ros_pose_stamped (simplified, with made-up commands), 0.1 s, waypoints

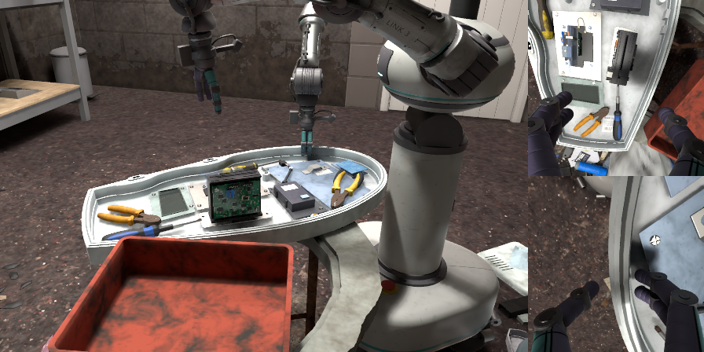R 273 -83 520, 0 0 -100, -11 99 0, 28, tips 0 -19 96, 8 20 97, -8 20 97. L 427 230 728, -10 -5 -99, -50 87 0, 68, tips 0 40 96, 8 -39 97, -8 -39 97. Camera 238 930 940, 12 -89 -44, -99 -14 0
right_pose: {position: {x: 0.2733, y: -0.0825, z: 0.5205}, orientation: {x: 0.057, y: -0.998, z: 0.001, w: 0.002}}
right_gripper: {position: 0.0276}
right_thumb: {thumb_x: 0.0000, thumb_y: -0.0191, thumb_z: 0.0960}
right_index: {index_x: 0.0076, index_y: 0.0201, index_z: 0.0973}
right_middle: {middle_x: -0.0076, middle_y: 0.0196, middle_z: 0.0967}
left_pose: {position: {x: 0.4270, y: 0.2301, z: 0.7279}, orientation: {x: 0.259, y: -0.964, z: 0.012, w: 0.053}}
left_gripper: {position: 0.0679}
left_thumb: {thumb_x: 0.0000, thumb_y: 0.0401, thumb_z: 0.0959}
left_index: {index_x: 0.0076, index_y: -0.0391, index_z: 0.0965}
left_middle: {middle_x: -0.0076, middle_y: -0.0391, middle_z: 0.0965}

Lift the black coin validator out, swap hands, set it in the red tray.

right_pose: {position: {x: 0.2733, y: -0.0825, z: 0.5605}, orientation: {x: 0.056, y: -0.998, z: -0.001, w: 0.001}}
right_gripper: {position: 0.0522}
right_thumb: {thumb_x: 0.0000, thumb_y: -0.0331, thumb_z: 0.0960}
right_index: {index_x: 0.0076, index_y: 0.0329, index_z: 0.0972}
right_middle: {middle_x: -0.0076, middle_y: 0.0327, middle_z: 0.0969}
left_pose: {position: {x: 0.4272, y: 0.2298, z: 0.7282}, orientation: {x: 0.259, y: -0.964, z: 0.012, w: 0.053}}
left_gripper: {position: 0.0676}
left_thumb: {thumb_x: 0.0000, thumb_y: 0.0402, thumb_z: 0.0959}
left_index: {index_x: 0.0076, index_y: -0.0393, index_z: 0.0965}
left_middle: {middle_x: -0.0076, middle_y: -0.0393, middle_z: 0.0965}
